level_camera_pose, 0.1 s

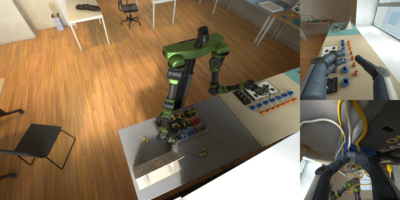R 272 1467 621, 60 68 42, -70 18 69, 0, tips 0 -9 143, 12 0 141, -12 18 148. L 1146 1168 962, 92 34 21, 19 9 -98, 23, tips 0 21 145, 12 -20 146, -12 -20 146. Base. Camera 1520, -1 80 60, 100 1 0
R568867405560568542430518569000t500500500i500500500m500500500 L786792491592534521519509402023t500500500i500500500m500500500 B500500500

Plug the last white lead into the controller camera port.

R568867405560568542430518569015t500491503i500518506m500496498
